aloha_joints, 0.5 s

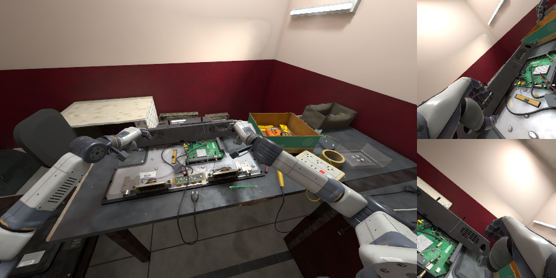R joints 31 52 -35 122 5 -54 54, 614 -230 190, 64 5 -76, 76 9 65, 46, tips 15 16 124, 21 77 125, 4 78 126, -12 78 122, -27 80 109. L joints 44 43 -37 100 55 -45 2, 664 176 164, 42 -23 -88, -72 50 -48, 45, tips 15 -17 124, 21 -77 125, 4 -77 125, -12 -78 122, -28 -80 109. Torso joints 619. Base. Camera 134 -17 582, 76 -15 -63, -19 -98 0
[0.762, 0.753, -0.640, 1.748, 0.953, -0.785, 0.036, 0.47, 0.015, -0.017, 0.124, 0.021, -0.077, 0.125, 0.004, -0.077, 0.125, -0.012, -0.078, 0.122, -0.028, -0.080, 0.109, 0.547, 0.899, -0.615, 2.135, 0.096, -0.939, 0.944, 0.48, 0.015, 0.016, 0.124, 0.021, 0.077, 0.125, 0.004, 0.078, 0.126, -0.012, 0.078, 0.122, -0.027, 0.080, 0.109, 0.619, 0.000, 0.000, 0.000]

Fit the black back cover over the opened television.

[0.556, 0.706, -0.428, 1.881, 0.418, -0.756, 0.414, 0.48, 0.015, -0.016, 0.124, 0.021, -0.077, 0.125, 0.004, -0.077, 0.125, -0.012, -0.078, 0.122, -0.028, -0.080, 0.109, 0.518, 0.897, -0.536, 1.923, -0.035, -0.706, 1.024, 0.49, 0.015, 0.017, 0.124, 0.021, 0.078, 0.125, 0.004, 0.078, 0.126, -0.012, 0.078, 0.122, -0.027, 0.080, 0.109, 0.619, 0.000, 0.000, 0.000]
